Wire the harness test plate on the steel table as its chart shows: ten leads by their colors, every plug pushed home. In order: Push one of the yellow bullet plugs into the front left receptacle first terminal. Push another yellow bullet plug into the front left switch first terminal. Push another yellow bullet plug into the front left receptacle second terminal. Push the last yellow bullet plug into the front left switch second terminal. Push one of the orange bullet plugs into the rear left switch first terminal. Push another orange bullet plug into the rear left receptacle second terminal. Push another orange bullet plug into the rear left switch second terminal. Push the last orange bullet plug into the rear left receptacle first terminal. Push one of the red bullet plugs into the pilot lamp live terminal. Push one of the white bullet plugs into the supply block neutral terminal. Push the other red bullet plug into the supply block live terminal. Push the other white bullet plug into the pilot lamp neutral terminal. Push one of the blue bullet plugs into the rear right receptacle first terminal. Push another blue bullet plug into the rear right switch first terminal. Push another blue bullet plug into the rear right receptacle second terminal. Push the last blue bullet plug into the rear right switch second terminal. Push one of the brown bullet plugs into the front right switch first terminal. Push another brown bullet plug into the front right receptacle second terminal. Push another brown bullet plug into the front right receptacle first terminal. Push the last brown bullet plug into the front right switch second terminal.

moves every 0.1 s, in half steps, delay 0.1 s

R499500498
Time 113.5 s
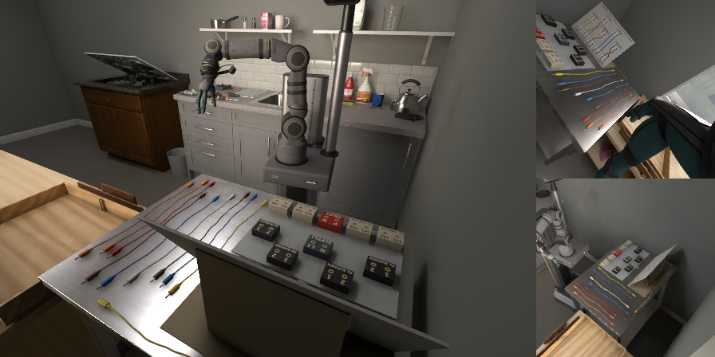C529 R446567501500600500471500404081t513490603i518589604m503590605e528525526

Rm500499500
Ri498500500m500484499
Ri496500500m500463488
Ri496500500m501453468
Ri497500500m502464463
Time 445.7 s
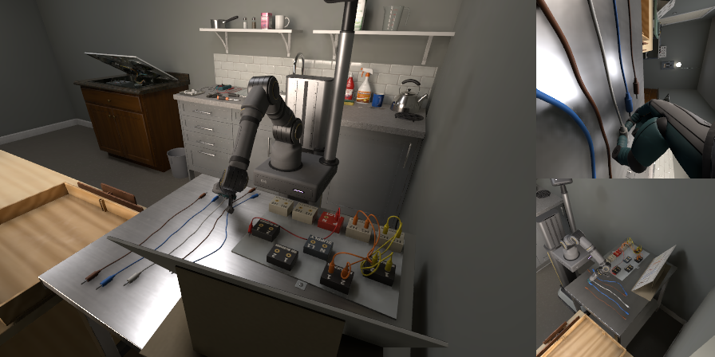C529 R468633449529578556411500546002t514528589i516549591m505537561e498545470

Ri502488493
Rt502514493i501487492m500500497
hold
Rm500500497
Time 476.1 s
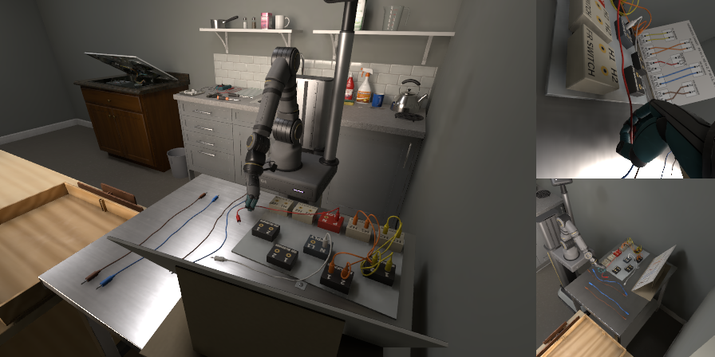C529 R487631427469595495514500401000t513535589i517543590m505537555e516526501

Ri498519501
Ri498513501m500500505
Rt500494500
Ri499502500
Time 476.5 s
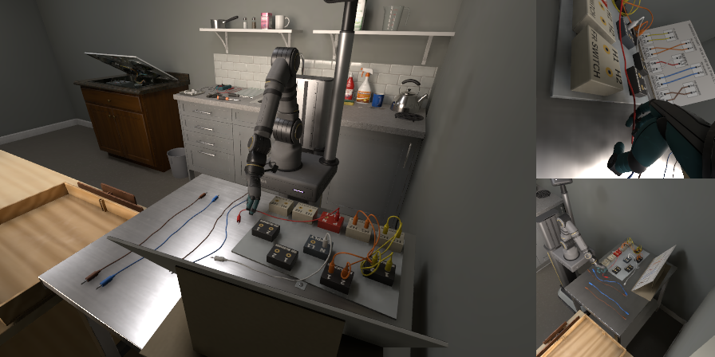C529 R487632427469595495513500401020t514517590i514562591m505536562e516526501

hold
hold
hold
hold
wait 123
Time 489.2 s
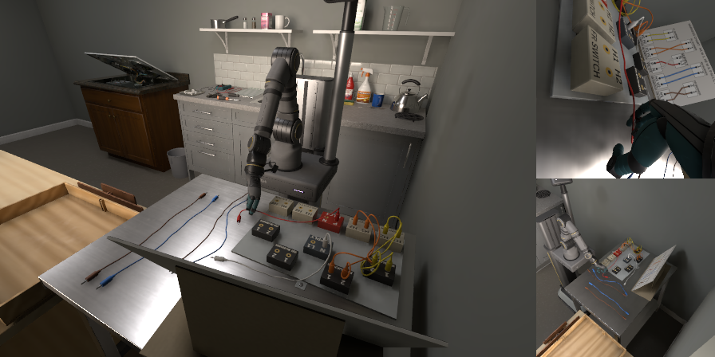C529 R487632427469595495513500401021t514516590i514563591m505536562e516526501

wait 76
R498500497500496500500
R499502491500492500500
R499502481500486500500
R499500474500480500500
R500492473500474500500
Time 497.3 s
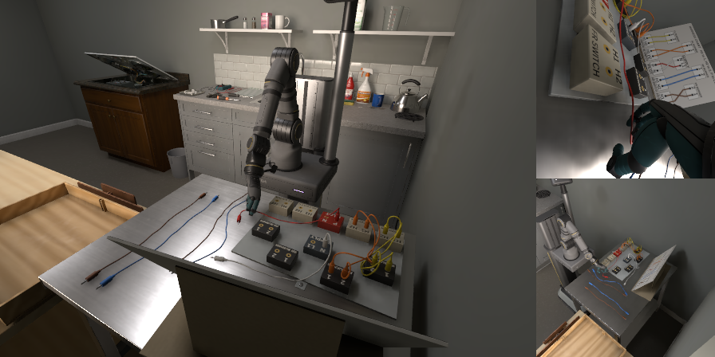C529 R487632425470595494520500402021t514516590i514563591m505536562e515527499

R500482476500472500500
R499468481499472498500
R497458485499474498500
R495448489500472500500
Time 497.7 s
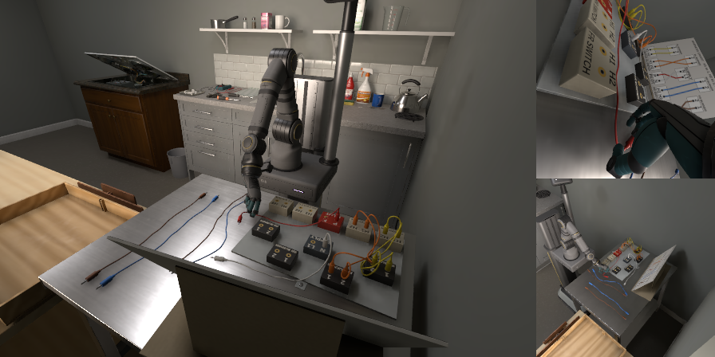C529 R487628421471595488534499406021t514516590i514563591m505536562e514527499

R495444489502470499500
R494450492503474500500
R495462494502480499500
R496478498
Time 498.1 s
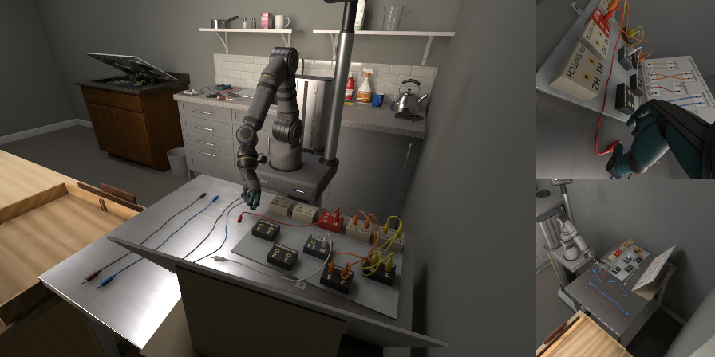C529 R487620420473595485547500411021t514516590i514563591m505536562e515526501

R499490498500494500500
hold
hold
hold
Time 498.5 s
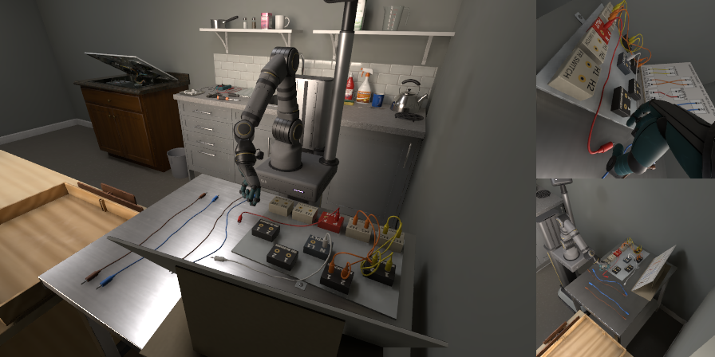C529 R487618419473595484550500413021t514516590i514563591m505536562e515526502

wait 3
R498488501t500505500i500495500
R497476500500496500500
R495460496498486501500i500495500
R493452493497470502500i500497500
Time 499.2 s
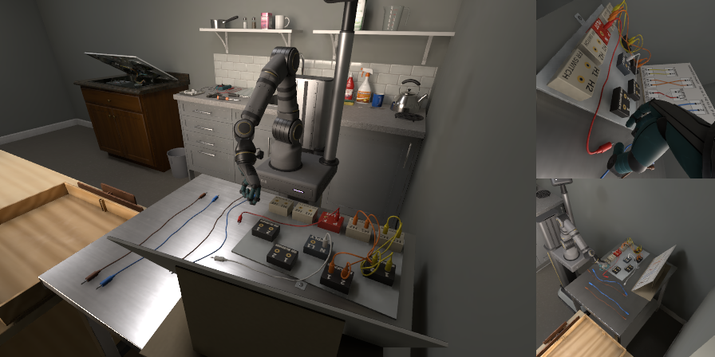C529 R487616419473595484551500414015t514520590i514558591m505536562e516526503

R487460489495448504500t500502500
R482474486494428505500t500501500i500499500
R477488482494414505500t501502499i501495498m500500499
R475498479491406504500t501500500i500500501m499500500
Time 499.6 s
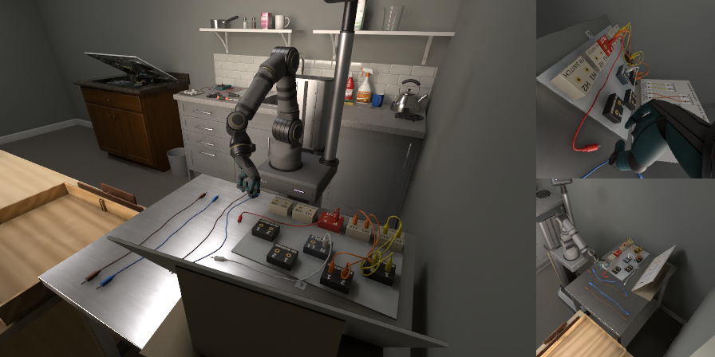C529 R485610417479594473577499436011t514522590i514555591m505536562e512527499

R475510479491408504500i500501500m500500501
R477526482491414504500t500500501m500500501
R482548486494432505500i500501500
R487562489495450504500
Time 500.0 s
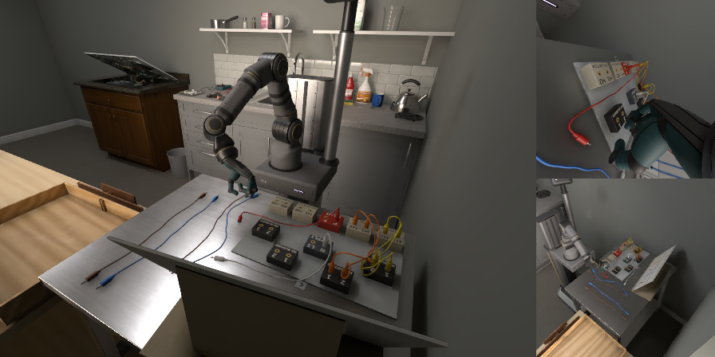C529 R482613413493592461598499480011t515522591i515556591m505536563e501533489

R493560493498472501500
R496548498
R497528500500496500500
hold
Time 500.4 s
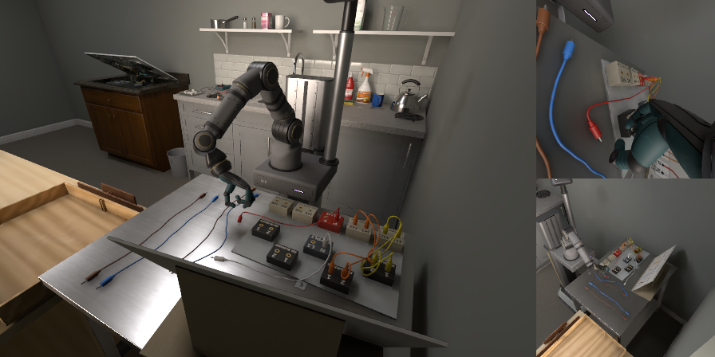C529 R481621413497592460600500492011t515522591i515556592m505536563e496537484

hold
hold
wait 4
R501512504
R500524507
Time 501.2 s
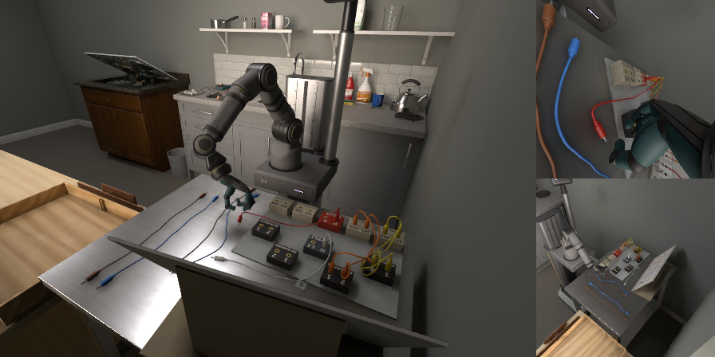C529 R481622413497591460600500492011t515522591i515556592m505536563e495537484

R501542512
R499552513
R500550510498498501500
R499540506t500503500i500497500
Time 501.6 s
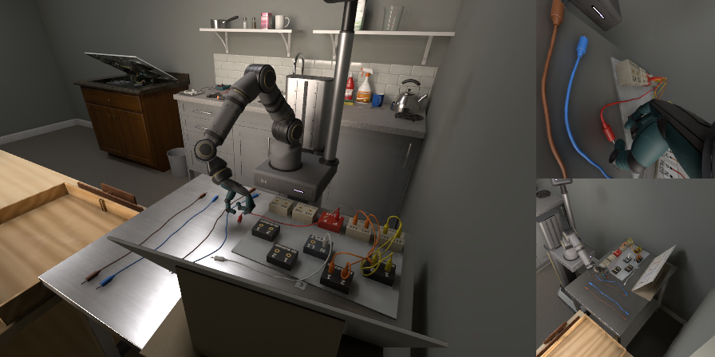C529 R481630414497591460600500493011t515522591i515556592m505536563e493539482

R500526503t500505500i500495500
R500516500500500500500
R500508500i501495500
Ri501495500
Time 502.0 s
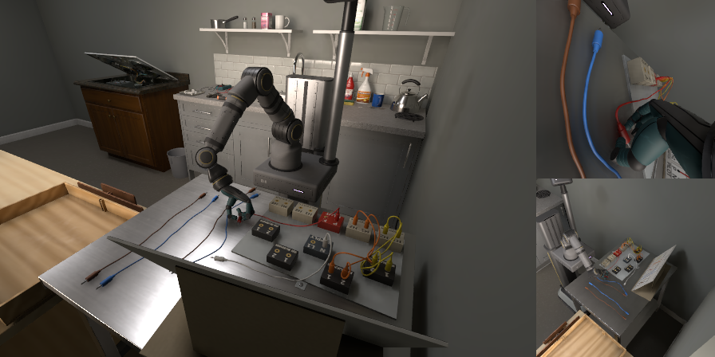C529 R481633415497591459600500493005t514527591i515552591m505536563e492540482

Rt500501500
Rt500498500i500499500
Rt501503498i501496498m500500499
Rt502509495i502491495m500500497
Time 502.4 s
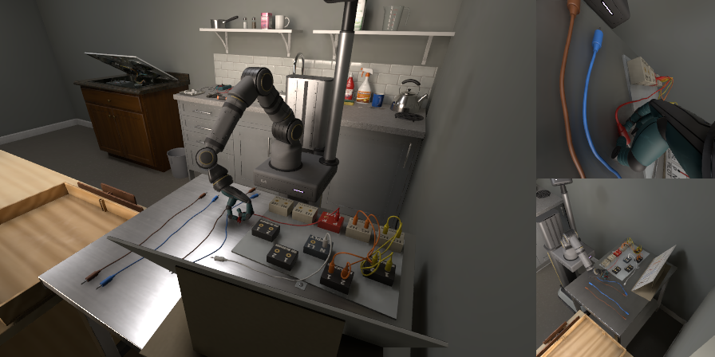C529 R481633415497591459600500493004t514527591i515549591m505536563e492540482

Rt502514493i502488493
Rm500500497
Rt501514493i501487493m500500497
hold
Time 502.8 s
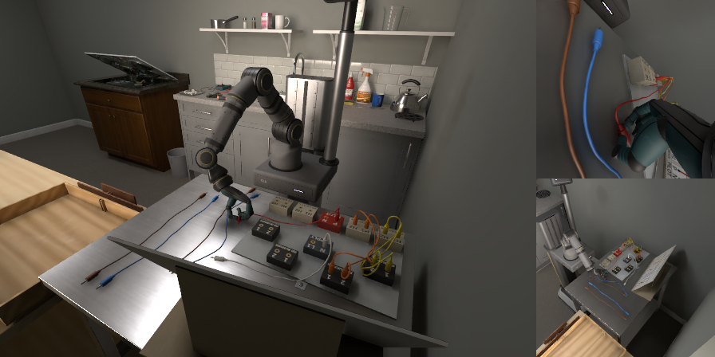C529 R481633414497591459600500493001t515528589i517548590m505536559e492540482

Rm500500497
hold
R499494498
R499478498t503513494m500500498
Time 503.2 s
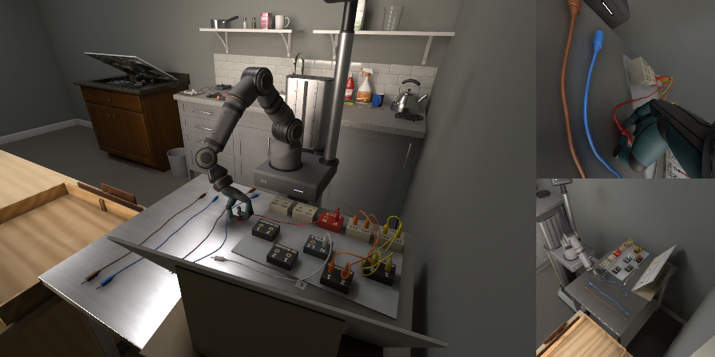C529 R481633415497591459600500493000t514529589i516548591m505536556e492540482

R499446498
R500404500t502509496i501490494m500500498
R502364499502502499500t502505498i500494497m500501498
R506334495506504495500
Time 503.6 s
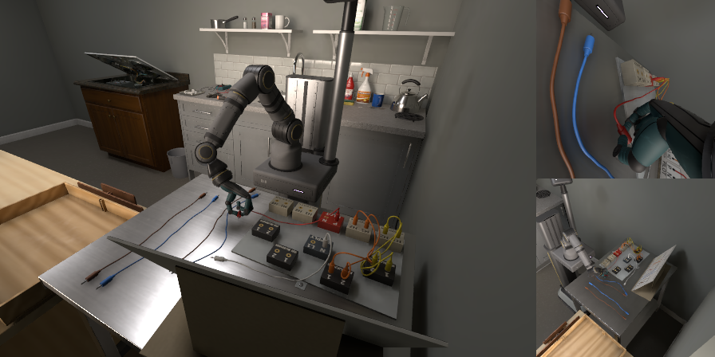C529 R481621415497591459600500493000t514529589i518548591m505537554e496536486

R518330487513510488500t502506498i499492496
R534348478525516480500t502509496i501491494
R551384465537526469500t502510495i502490494
R568428454550536459500t502512494i503489493
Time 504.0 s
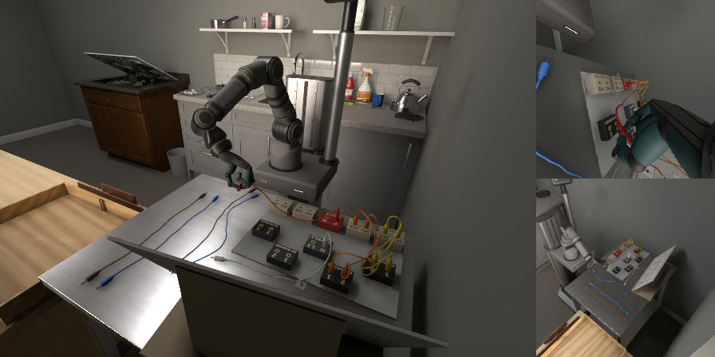C529 R486596412502595469599493485002t515528590i515547591m505537553e502532489

R584462442561544448500t502513493i503488492
R597486433573550440500t502514493i503487491
R605496427578556437500t501515493i503486491
R609502426581558434500
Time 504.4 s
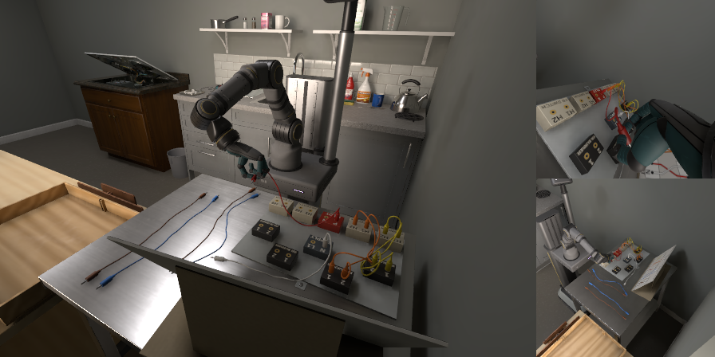C529 R501592403527596502586477454001t515529590i516547591m505537553e500538480

R611506428582560433500
R609508429582560433500
R605508434578556437500
R596508441571552441500
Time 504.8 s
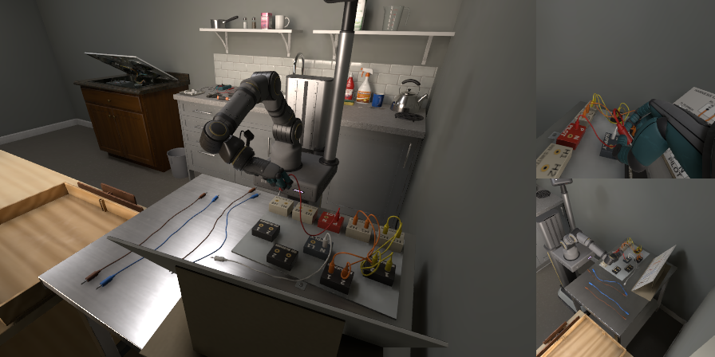C529 R520592393563573527557481420001t515529590i516548591m505537553e499544470

R583516450560546450500
R565530460550538459500
R548554471536528471500
R529582482523518481500
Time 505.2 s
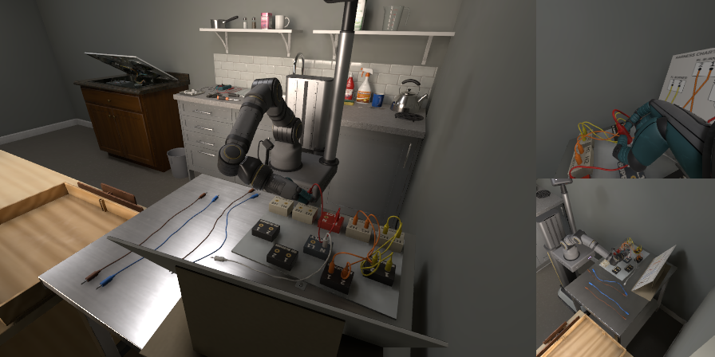C529 R533595386584546529535496406000t514529590i516548591m505537553e501548466

R516602491512510489500t502512495i502487492
R505610496t502507497i502491495e491546467
R500600500t502505498i501492496
R500578500t502507497i500491495
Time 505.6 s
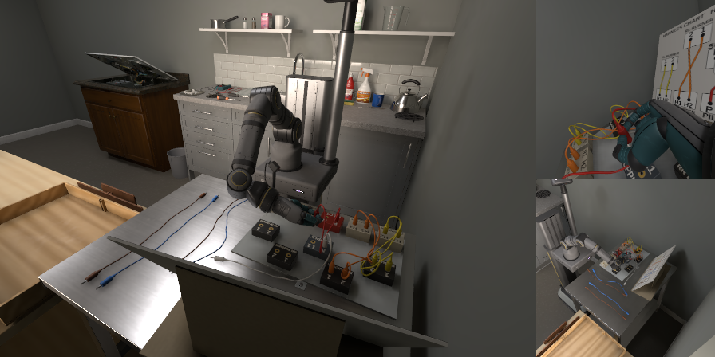C529 R535611384587540528531500405001t515529590i518547592m505537553e499555461

R500550503t502509496i500490494
Rt502508497i501491495
R498508501t501506497i501493496
hold
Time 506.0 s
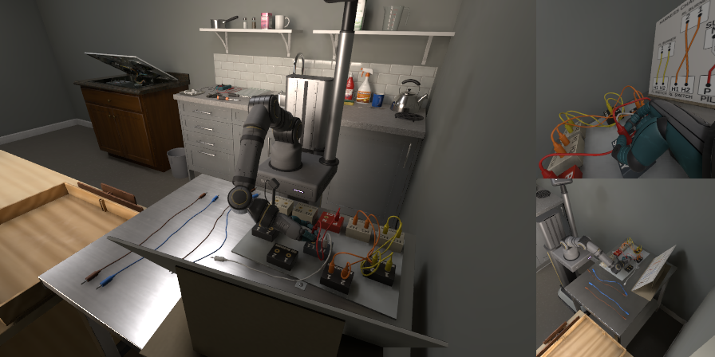C529 R535618385587540528531500405002t515528590i516547591m505537553e498558460

Ri501493496
hold
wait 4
R504506502
R508514501
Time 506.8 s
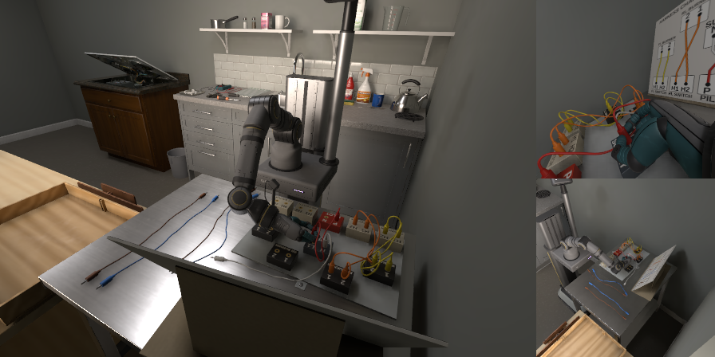C529 R535618385587541528531500405002t515528590i515547591m505537553e498558459

R508518501
R503516500
R497512500
R492506499
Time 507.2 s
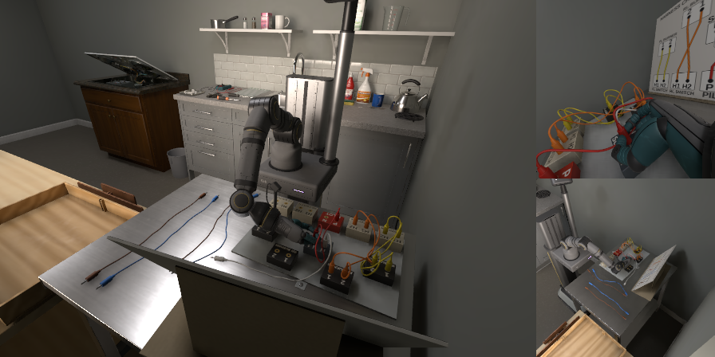C529 R536620385587540528531500405002t515528590i515547591m505537553e498559459

hold
R493502500
hold
Rt501508497i502491495
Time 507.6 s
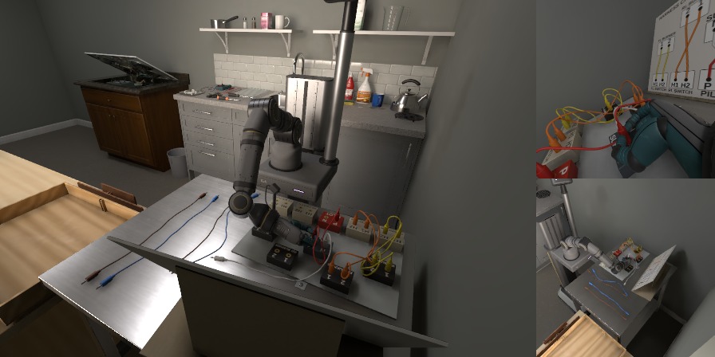C529 R535621384587541528531500405002t515528590i515547591m505537553e498560458

Rt501510496i502490494
Rt501511495i502489493
Rt500507498i500493496
hold
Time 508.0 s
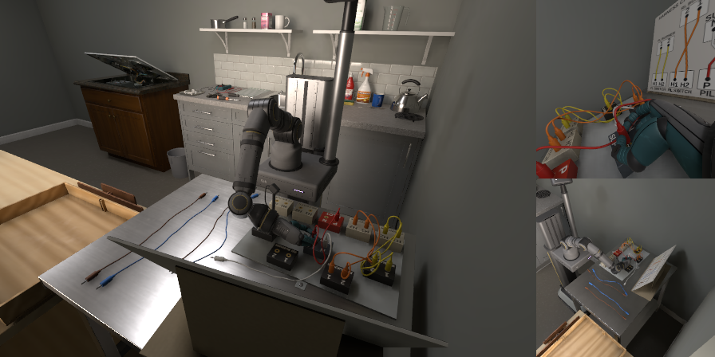C529 R535621384587541528531500405002t515528590i517547591m505537553e498560458

Rt501508497i501492495
Rt501510496i502490494
Rt502515492i503486490
R498504501t501514493i502487491
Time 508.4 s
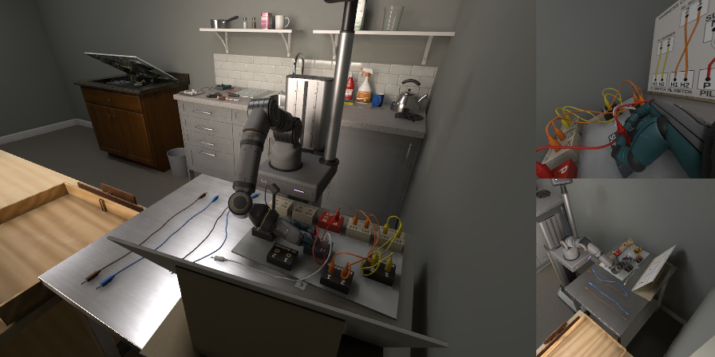C529 R535621384587541528531500405002t515528591i515547591m505537553e498560458

R497506500499500506500t502516492i504485490
R497506500496500515500t502517491i504484488
R497504500495500524500t502518490i504482487
R496502501491500529500
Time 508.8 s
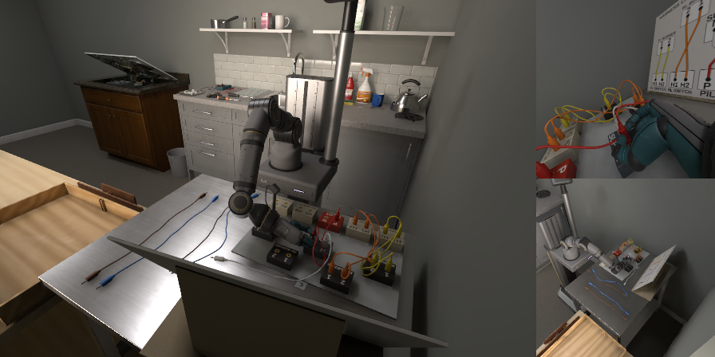C529 R535622384585544527531500405001t516529590i515547591m505537553e499558459

R496500501490500524500i504482486
R496502501491502514500
R496504501492502506500
R494506499491502501500
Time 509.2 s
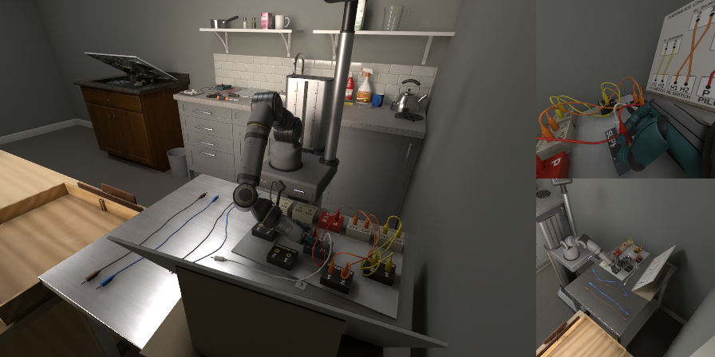C529 R535622384580555524530498405001t516529590i516547592m505537553e501555460

R494508499492500499500
R494510499492500499500
R496510501490500497500
R497512502490500497500
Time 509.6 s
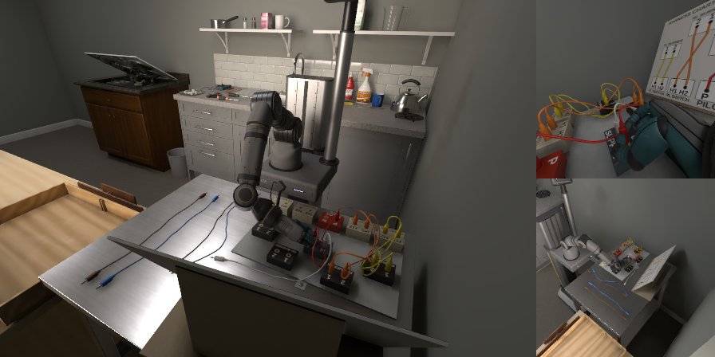C529 R535623384580556522530494405001t517529590i516547591m505537553e500555460

R497512502490500497500
R497514502493500497500
R497514502493500497500
R497516502493500497500
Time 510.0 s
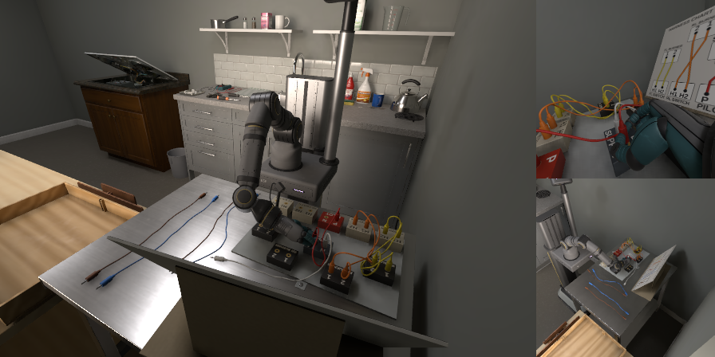C529 R535623384581556519530488405001t518529590i516547591m505537553e498556461

R497516502492500499500
R496516501492500499500
R497516502493500497500
R497518502493500497500t497517491
